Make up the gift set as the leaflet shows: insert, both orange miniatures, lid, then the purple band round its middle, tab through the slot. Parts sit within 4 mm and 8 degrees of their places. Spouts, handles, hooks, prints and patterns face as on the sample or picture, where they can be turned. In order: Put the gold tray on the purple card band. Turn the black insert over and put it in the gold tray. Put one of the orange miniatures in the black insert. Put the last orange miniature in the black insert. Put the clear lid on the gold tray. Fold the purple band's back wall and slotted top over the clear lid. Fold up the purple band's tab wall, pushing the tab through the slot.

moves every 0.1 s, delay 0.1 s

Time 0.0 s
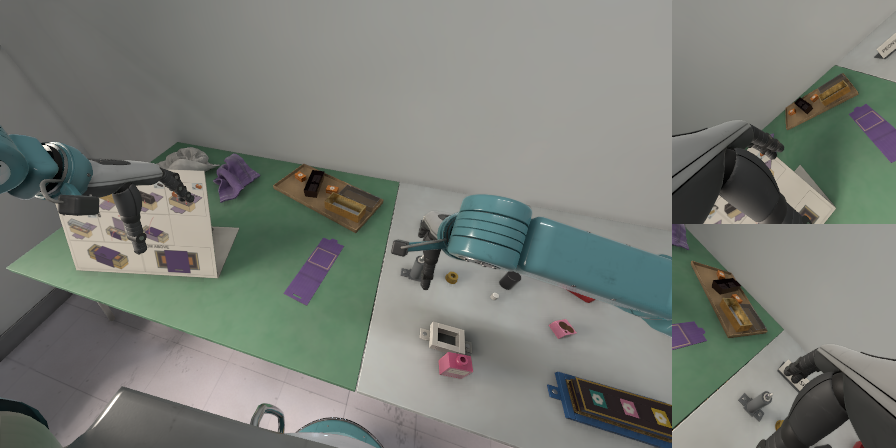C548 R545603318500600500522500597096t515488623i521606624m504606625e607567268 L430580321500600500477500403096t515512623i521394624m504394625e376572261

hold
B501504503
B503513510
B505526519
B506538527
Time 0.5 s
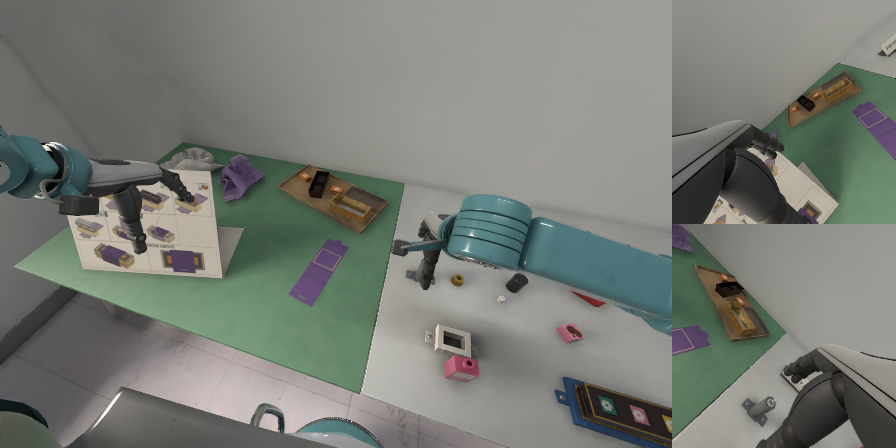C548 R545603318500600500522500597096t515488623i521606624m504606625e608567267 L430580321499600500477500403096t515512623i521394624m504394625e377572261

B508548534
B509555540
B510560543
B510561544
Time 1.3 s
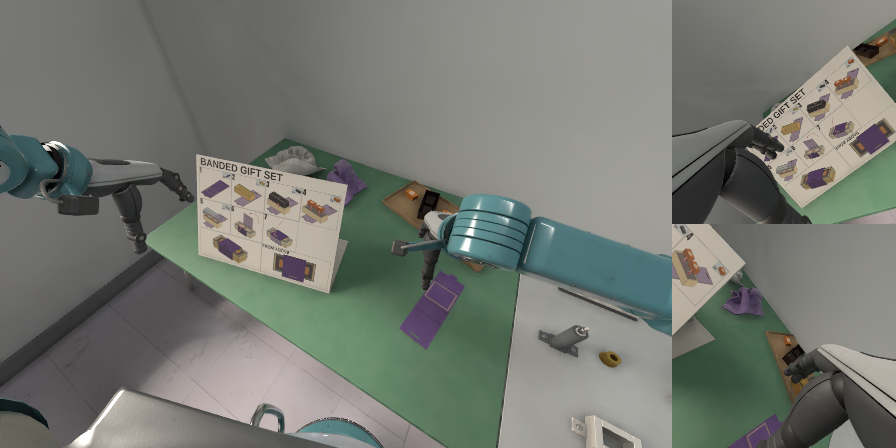C548 R545603318500600500522500597096t515488623i521606624m504606625e611567265 L430580321500600500477500403096t515512623i521394624m504394625e380572261

B505525518
B502512509
hold
hold
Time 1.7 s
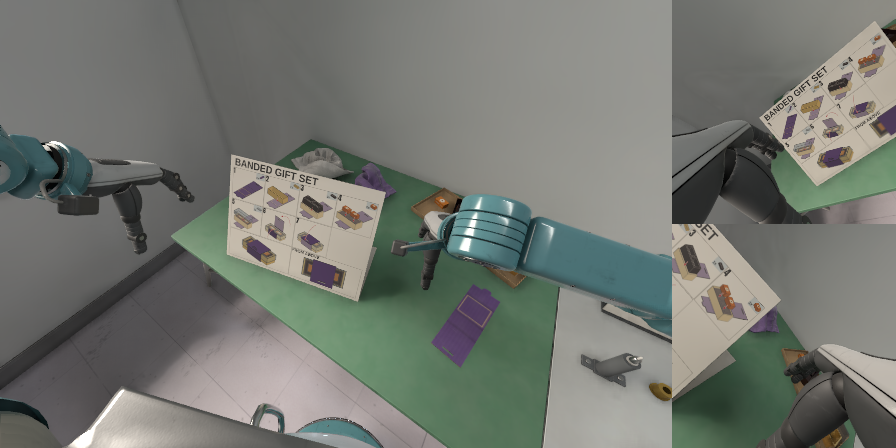C548 R545603318500600500523500597096t515488623i521606624m504606625e608567267 L430580321500600500477500403096t515512623i521394624m504394625e377572260

hold
hold
hold
hold
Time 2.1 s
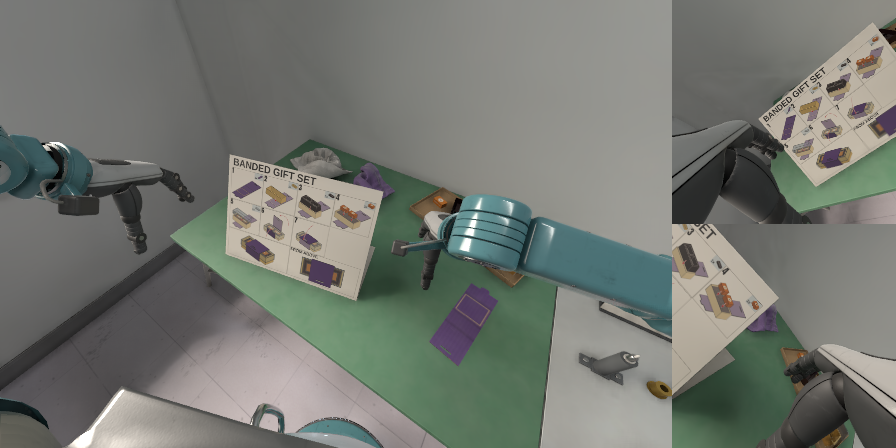C548 R545603318500600500522500597096t515488623i521606624m504606625e607567268 L430580321500600500477500403096t515512623i521394624m504394625e377572261

R501500500
R506502503500502500500t500506501i500494501m500494500
R513505507501504499500t500511501i500489501m500488500
R525510512502506499500t500511501i500488501m500488500
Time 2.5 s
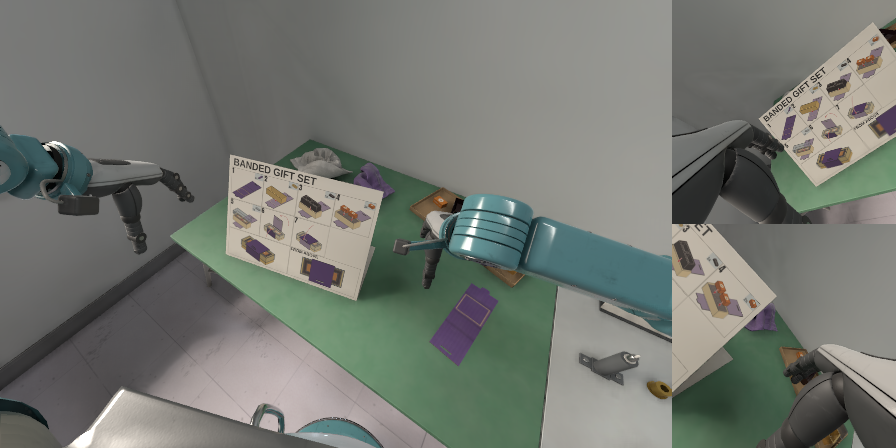C548 R547604319500600500524500597096t515491624i521602625m504603625e608567267 L430580321500600500477500403096t515512623i521394624m504394625e376572261

R535514517503509498500t500512500i500489500m500488500
R542516520503511498500t500505501i500497500m500499500
R544517522504512498500t500518501i500490501m500495500
R546517523504512498500t500502500i500498500e510500488
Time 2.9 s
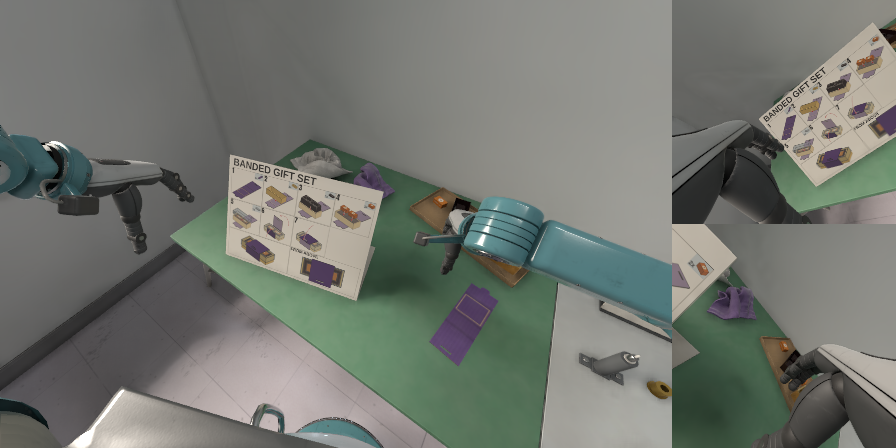C548 R562610327503600504537495593074t515503625i521591626m504592625e612568262 L430580321500600500477500403096t515512623i521394624m504394625e376572261

R546518523504512498500t500510500i500493500m500495500e508500491
R546517523504513498500t500494499i500503499m500499500e505502493
R545518522504513498500e502504495
R545517522504512497500i500503500e500503498
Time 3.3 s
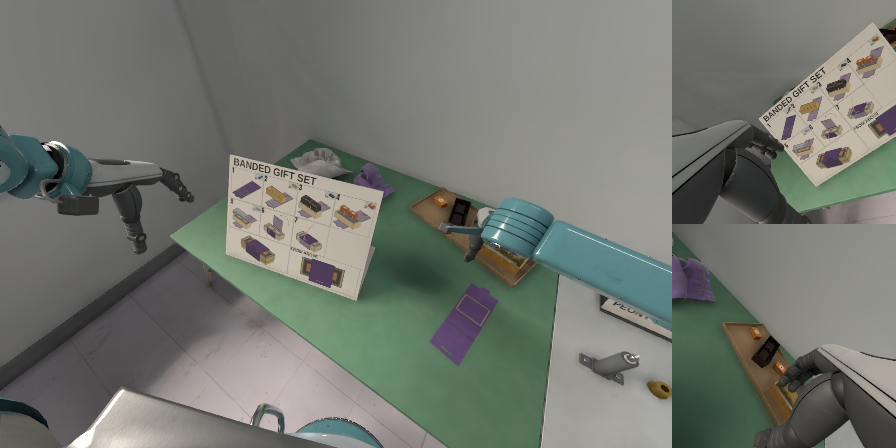C548 R582617336507599508553490584063t515509625i521586626m504588625e616569258 L430580321500600500477500403096t515512623i521394624m504394625e376572261

R545518522504512497500i500501500
R545518523504512498500
R544518522504512498500
R541520520504511498500
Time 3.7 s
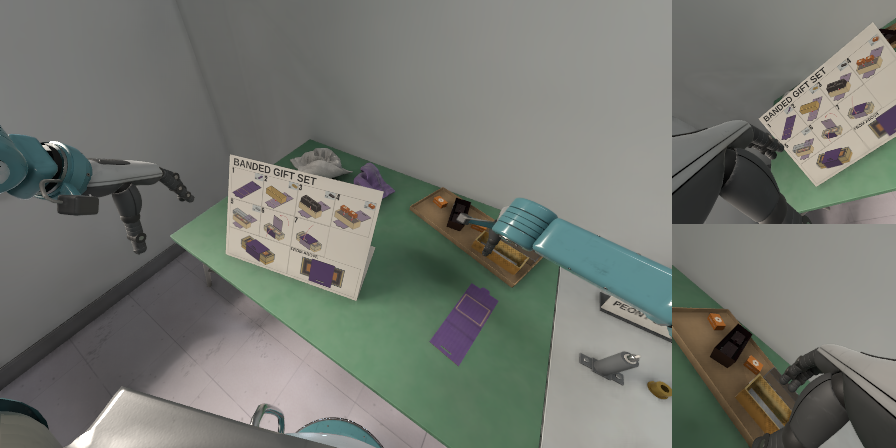C548 R601625346512599511567484573069t515505624i521588625m504589625e615570258 L430580321500600500477500403096t515512623i521394624m504394625e376571261

R534521518503510498500
R523520512502507498500
R510516506
R503509502
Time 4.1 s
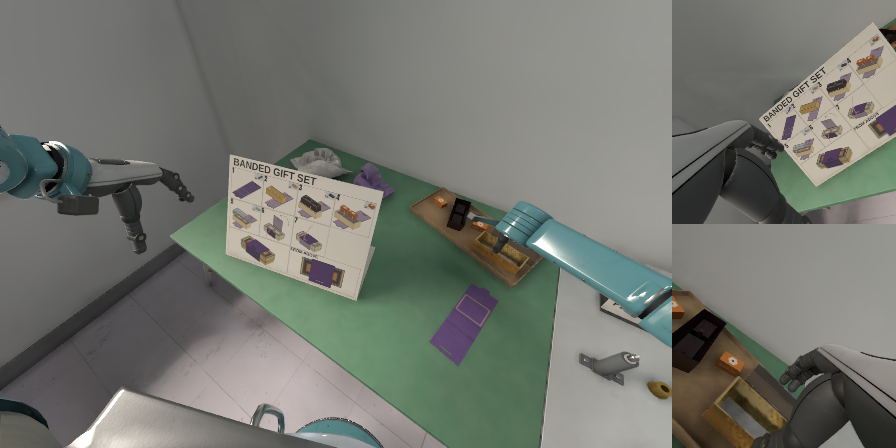C548 R614633352516598512575480563069t515505624i521588625m504589625e610574261 L430580321500600500477500403096t515512623i521394624m504394625e376571261

R500503501501500500500
hold
R499500500
hold
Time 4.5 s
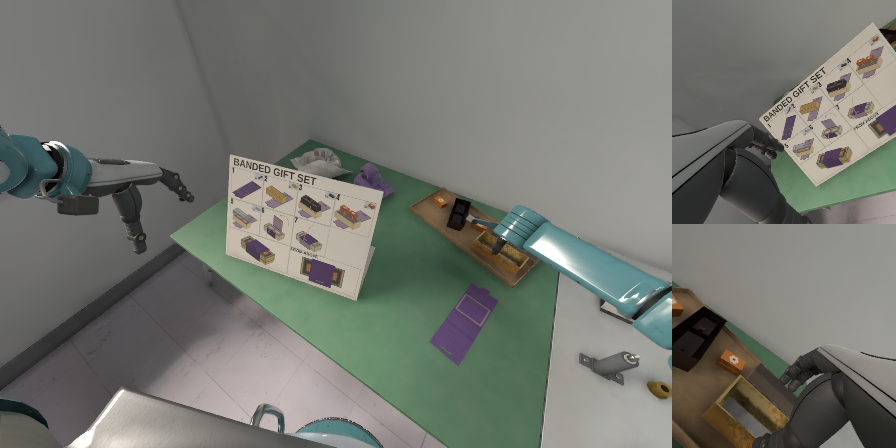C548 R614635353516598513575479563069t515505624i521588625m504589625e609575262 L430580321500600500477500403096t515512623i521394624m504394625e376571261

R501502499
R501507499
R502512499e497501502
R501517500
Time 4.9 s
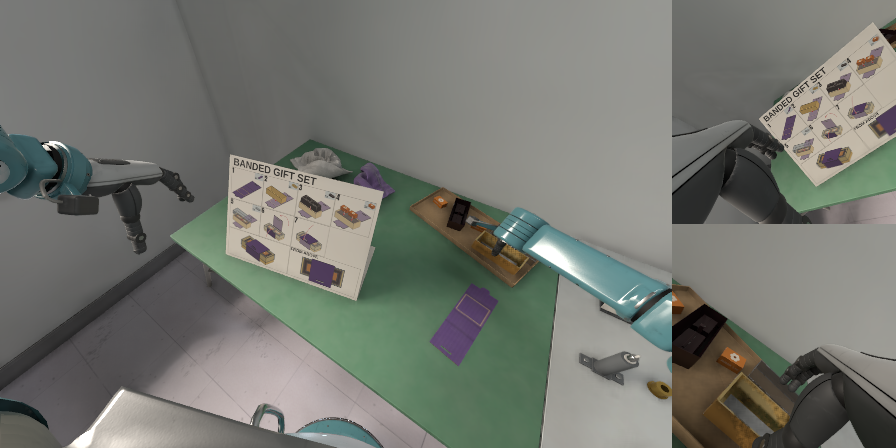C548 R615637352516598513575479563069t515505624i521588625m504589625e609575262 L430580321500600500477500403096t515512623i521394624m504394625e376571261

R500517500
R500516499
R500510500
hold
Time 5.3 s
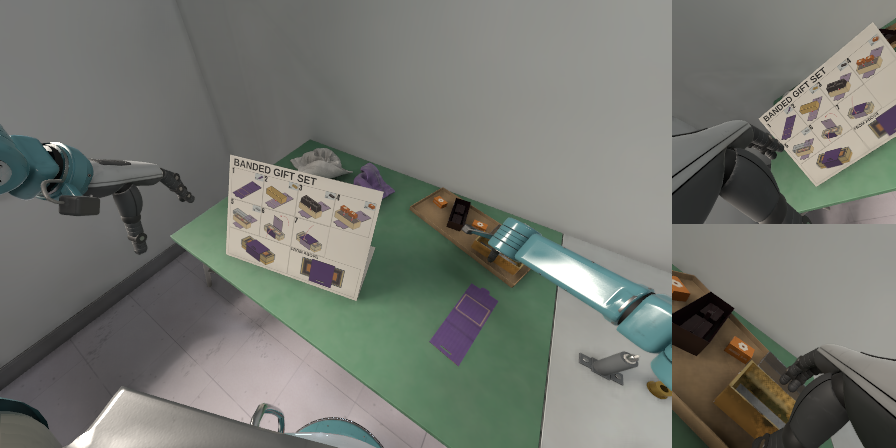C548 R615644352516598513575479563069t515505624i521588625m504589625e606577262 L430580321500600500477500403096t515512623i521394624m504394625e376572261

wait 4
R501500500
hold
hold
hold
Rt500505500i500495500m500495500
hold
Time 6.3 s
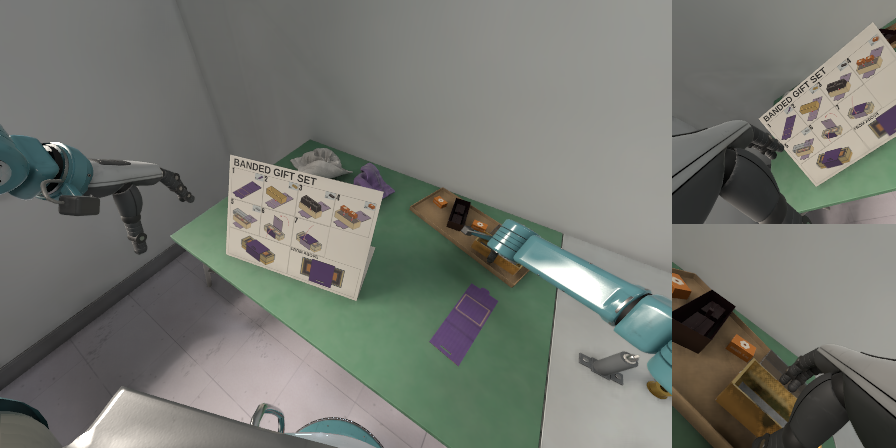C548 R615644352516598513575479563069t515505624i521588625m504589625e606578262 L430580321500600500477500403096t515512623i521394624m504394625e376572261

Ri500495500m500495500
Rt500504500i500495500m500495500
Rt500504500i500495500m500495500
Rt500504500i500495500m500495500
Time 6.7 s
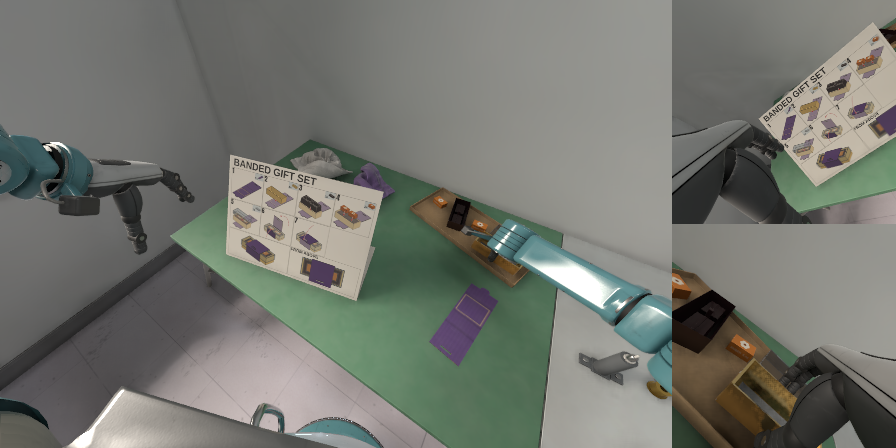C548 R615644352516598513575479563057t515511624i521582625m504582625e606578262 L430580321500600500477500403096t515512623i521394624m504394625e376572261

Rt500504500i500495500m500495500
Rt500499500i500499500m500495500
Rt500501500m500500499
Rt500501500m500501500
R500500500
Rt500502500i500499500
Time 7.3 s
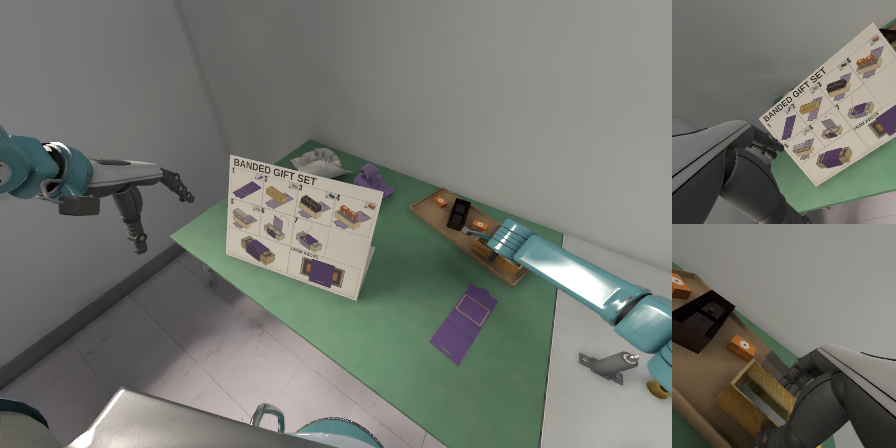C548 R615644352516598513575479563053t515512625i521579626m504579625e606578262 L430580321500600500477500403096t515512623i521394624m504394625e376572261

Rm500499500
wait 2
R500493500
R499485499
R495477493
R489474484
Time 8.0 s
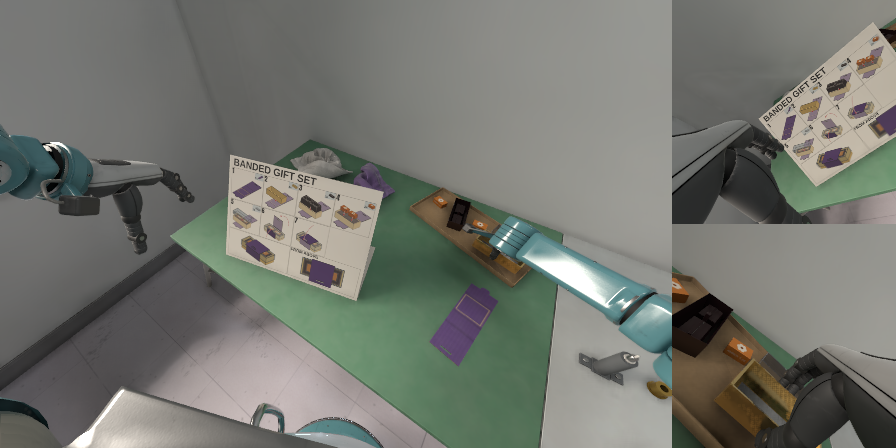C548 R615641352516598514575479563052t515512625i521579626m504579626e607577262 L430580321500600500477500403096t515512623i521394624m504394625e376572261

R480481472500498500500
R471492462e518499480
R467500457499498500500e514501480
R467502457499497500500e510504481
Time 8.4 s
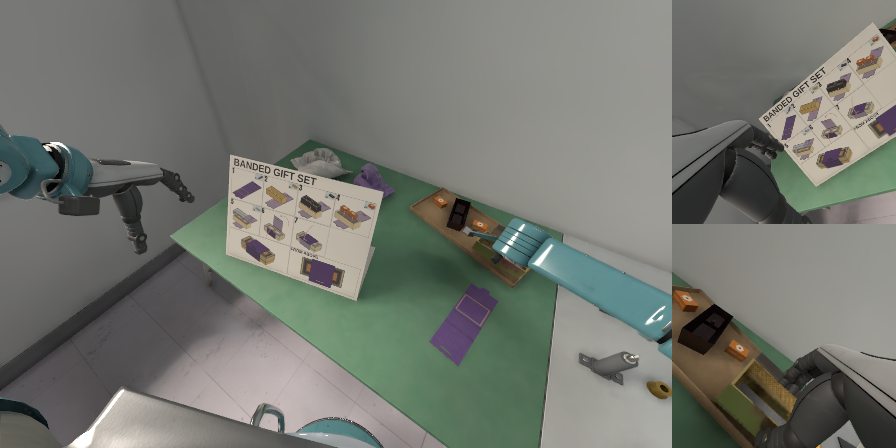C548 R607633341516598514574479564052t515512625i521579626m504579626e615575255 L430580321500600500477500403096t515512623i521394624m504394625e376572261

R467503457499497501500e507506482
R467505457499497501500e505508485
R470509460500498500500e501510488
R474514465500498500500e498511491
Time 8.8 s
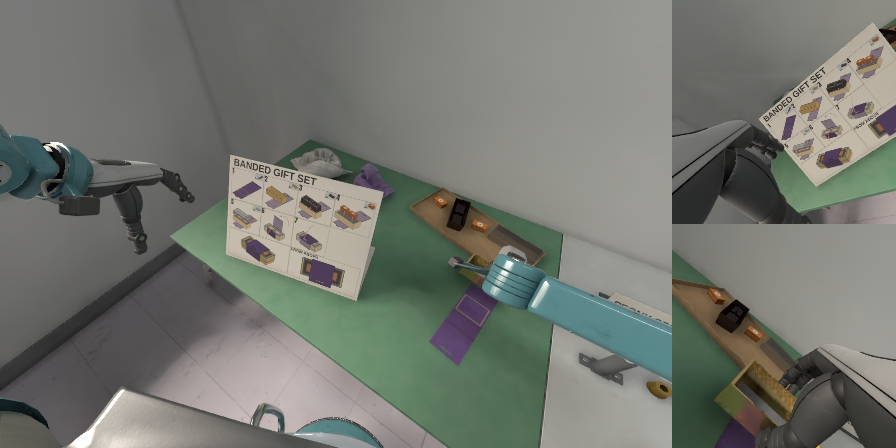C548 R593634323515598515571479568052t515512625i521579626m504579626e618577247 L430580321500600500477500403096t515512623i521394624m504394625e376572261

R483516477
R491516489
R497510497499500500500
hold
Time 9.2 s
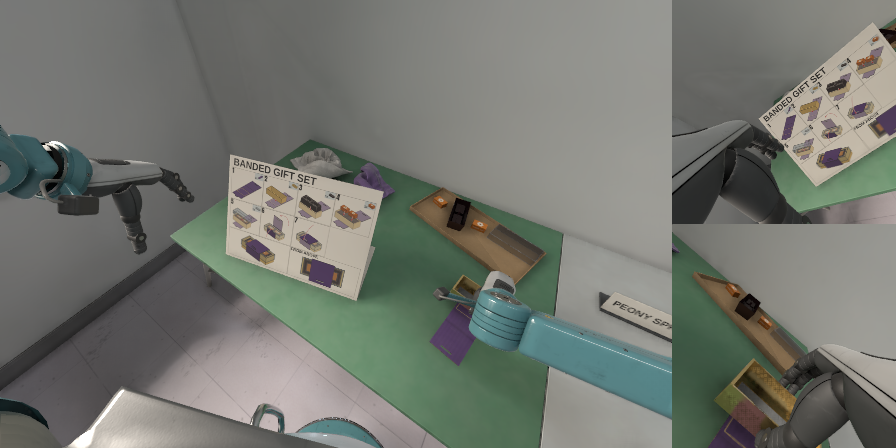C548 R585640313515598515570479569052t515512625i521579626m504579626e617581244 L430580321500600500477500403096t515512623i521394624m504394625e376571261

hold
hold
R500501501
R499503501499500500500
R499505500
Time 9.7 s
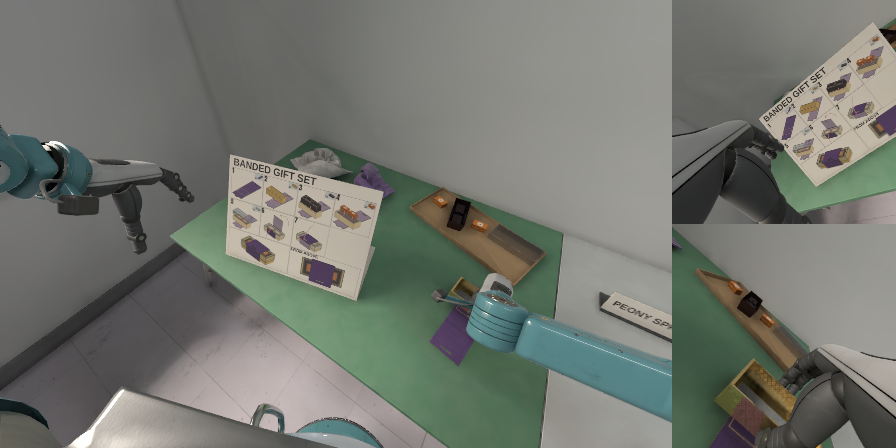C548 R585641313515598514570479569052t515512625i521579626m504579626e617582244 L430580321500600500477500403096t515512623i521394624m504394625e376571261

R499505500
R500505500
R500505500
R500504500
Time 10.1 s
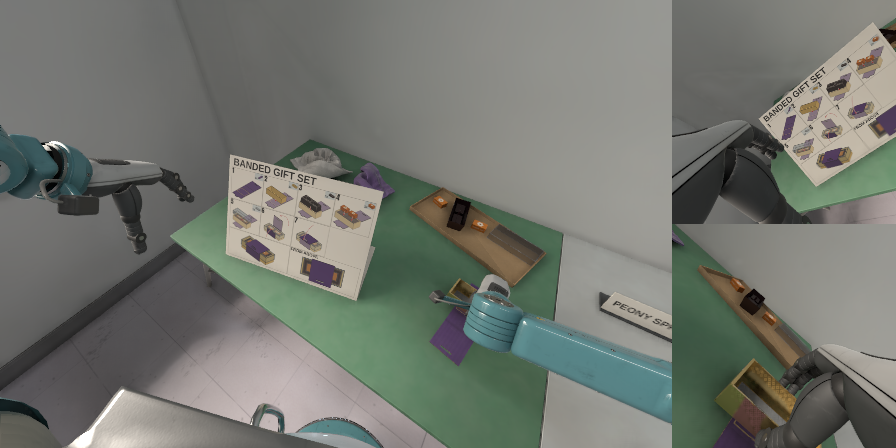C548 R585643313515598514570480569052t515512625i521579626m504579626e616583245 L430580321500600500477500403096t515512623i521394624m504394625e376571261

R500502500
R500501500
R500501500
hold
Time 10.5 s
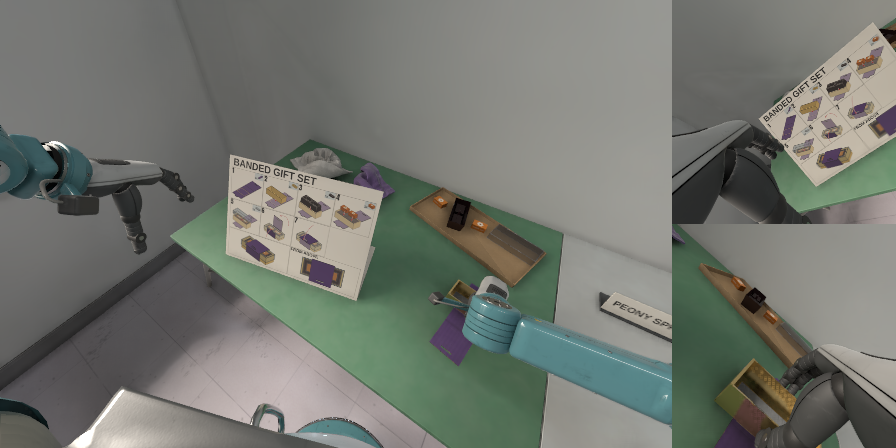C548 R585644313515598514569480569052t515512625i521579626m504579626e615583245 L430580321500600500477500403096t515512623i521394624m504394625e376571261

hold
L501499500500501500500
R500501500t500501500 L503498501501502499500
Rt500499500i500501500m500501500 L504495502501503499500
Rt500498500i500502500m500502500 L506493503502503498500
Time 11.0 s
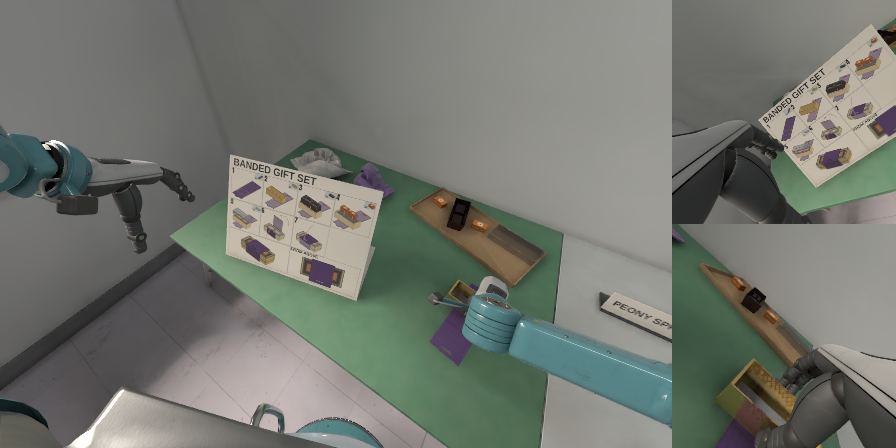C548 R585644313515598514569480569052t515512625i521579626m504579626e615583245 L431580322500600500476500403096t515512623i521394624m504394625e376571261

Rt500497500i500503500m500503500 L508491504502505497500
R500499500t500497500i500503500m500503500 L510490504503507497500
R500493500t500497500i500505500m500505500 L512488505503508496500
R501485501t500499500 L515486505504509496500
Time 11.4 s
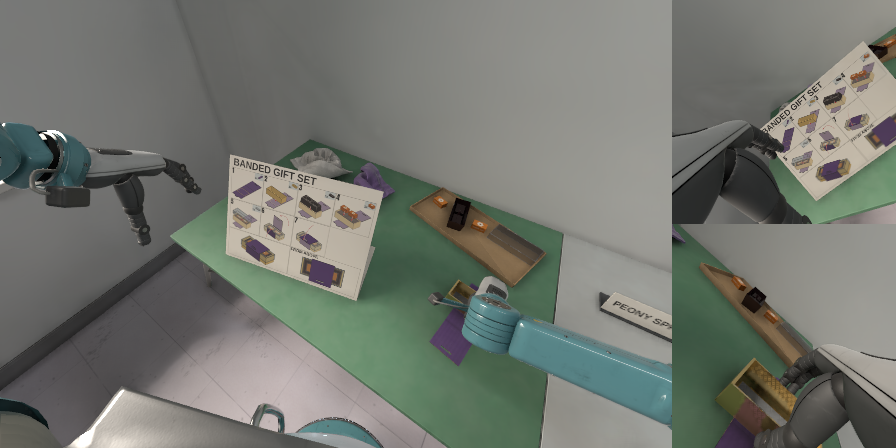C548 R585645313515598514569480569057t515510625i521581626m504582626e615583244 L434576323504600503469504405096t515512623i521394624m504394625e376570263

R501473505500496499500 L517483506505510495500
R502463511499492497500 L518482507505511494500
R504458519498486495500e512474507 L518481508505511494500
R506456526498481494500e513470507 L518481508505511494500
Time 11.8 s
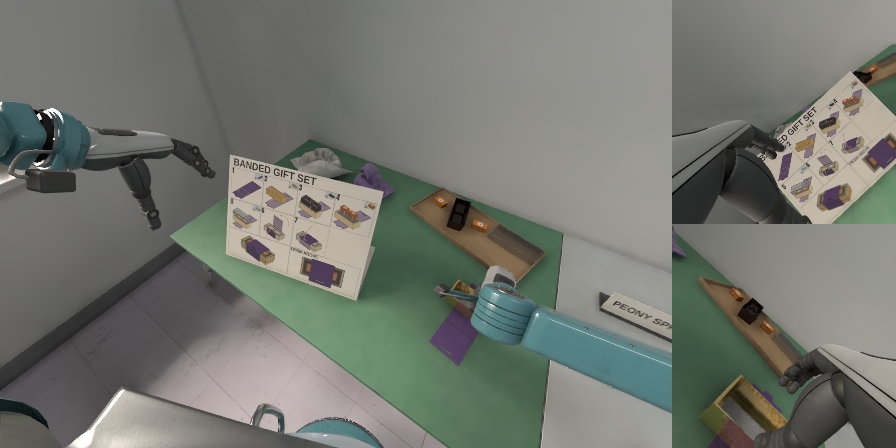C548 R585634315516598514565479573062t515508625i521585626m504585625e618579245 L441569326512599508456513411096t515512623i521394624m504394625e376566266

R506456529498479493500e513470506 L519481508505512494500
R506456529498478493500 L519481507505512494500
R506456530498478493500 L517482507505511495500
R506456530498478493500 L515485507504509495500
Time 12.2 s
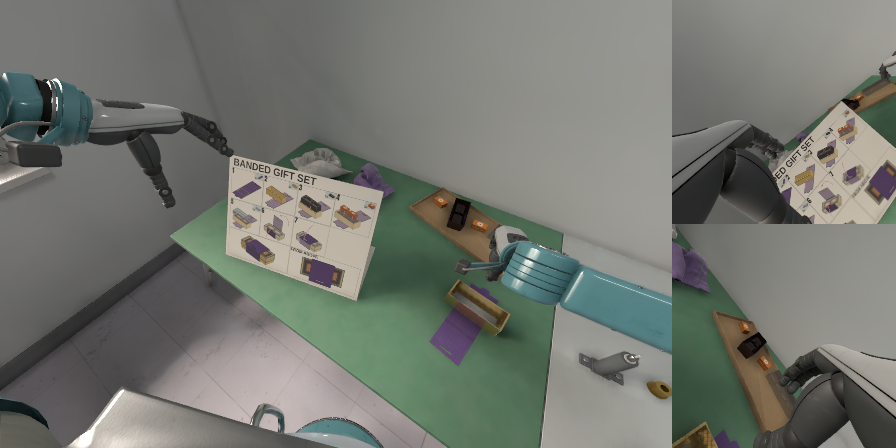C548 R588615327521596516539477589062t515508625i521585626m504585625e623567248 L450561329521597512443523421096t515512623i521394624m504394625e376561271

R507456529499478493500 L513487506504508496500
R506457529499478493500 L511489505503507496500
R505461526499480494500e502476506 L509490504503506497500
R504468522499483495500 L508493503502505498500
